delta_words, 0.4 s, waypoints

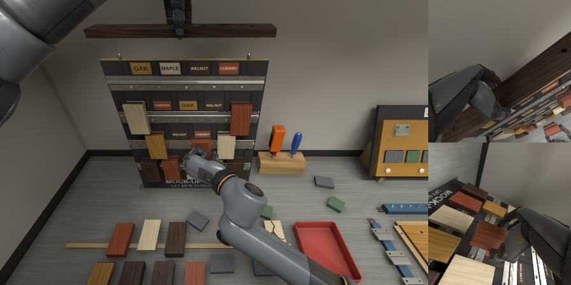R -36 408 435, 1 19 98, -99 -13 4, 32, tips 16 14 124, 26 79 125, 6 45 63, -13 42 56. L -74 97 525, 0 100 0, 0 0 -100, 52, tips 17 -11 123, 27 -80 125, 6 -80 125, -16 -81 121. Base. Head 0 40. Camera 676, 0 64 77, 100 0 0

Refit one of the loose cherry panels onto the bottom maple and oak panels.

R up 3 away 42 tipaway 1 close 16t503520497i498479496m500500500r500499501 L left 1 up 1 close 15t503473495i501515498m499509499r497504499 B500500500 E498497
